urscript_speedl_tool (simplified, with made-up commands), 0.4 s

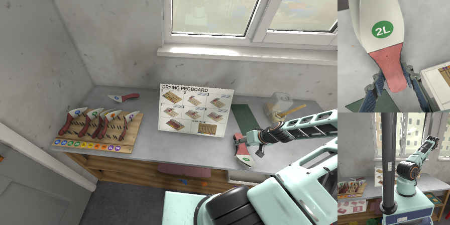R 425 734 396, -12 94 31, -99 -15 6, 46. Base. Head 6 49. Camera 763, 0 75 66, 100 0 0

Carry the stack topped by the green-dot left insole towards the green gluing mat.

speedl(in_tool([0.000, -0.001, -0.002, 0.00, 0.00, 0.00]), a=5)
rq_move(151)
set_base([0.000, 0.000, 0.000])
set_head([0.00, 0.00])
